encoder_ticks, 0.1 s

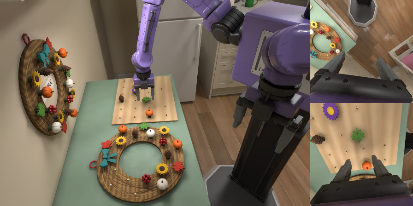R joints 156 45 -42 120 -41 -19 -59, 277 -510 96, 1 1 -100, -77 63 0, 61. L joints 134 29 67 116 98 91 -133, 383 55 362, 0 0 -100, 0 100 0, 94. Torso joints 839. Base. Camera 769 146 738, -49 -59 -64, -74 67 -5
3828,2566,1568,3409,1579,1830,1377,61,3573,2383,2810,3364,3164,3087,535,94,839,0,0,2048

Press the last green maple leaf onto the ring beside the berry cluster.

3903,2625,1454,3360,1588,1805,1216,61,3574,2385,2809,3364,3164,3088,533,94,839,0,0,2048
